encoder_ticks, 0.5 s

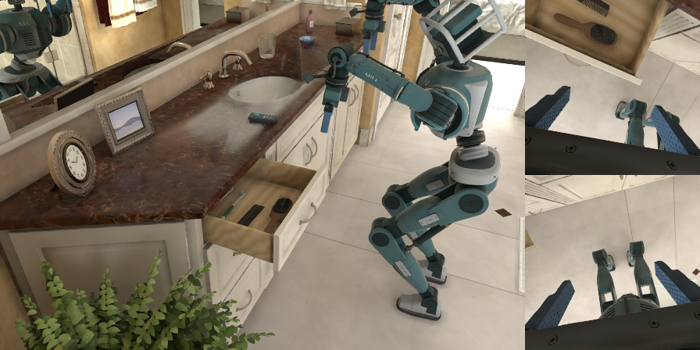R joints 151 9 -110 78 -30 97 -117, 352 1 431, 0 0 -100, 0 -100 0, 110. L joints 8 114 13 93 116 -101 19, 358 482 344, 12 -1 -99, 18 -98 4, 110. Torso joints 249. Camera 14 1683 925, 36 -76 -54, -90 -43 0
3763,2145,796,2938,1701,3157,711,110,2141,3343,2194,3111,3368,896,2269,110,249

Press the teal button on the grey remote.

3763,2145,796,2938,1701,3157,711,110,2408,3193,2007,3213,3262,900,2349,110,249
